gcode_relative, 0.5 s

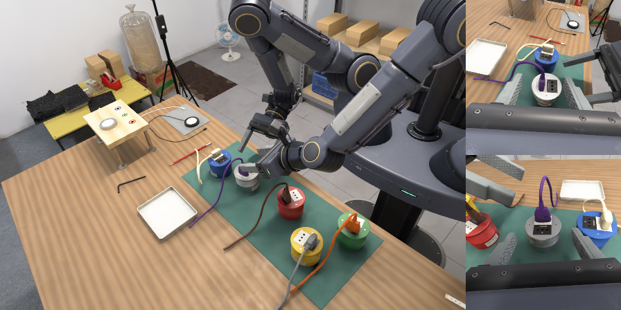R 341 -325 86, 89 18 -43, 20 -98 0, 88. L 402 -270 142, 9 -85 -52, -99 -11 0, 66. Camera 800 153 709, -45 -58 -68, -72 69 -11

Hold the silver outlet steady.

T1 G91 G1 X46.3 Y9.6 Z-43.4
T2 G91 G1 X4.1 Y-33.3 Z-26.7 A0.0 B0.0 C0.0 S29.6
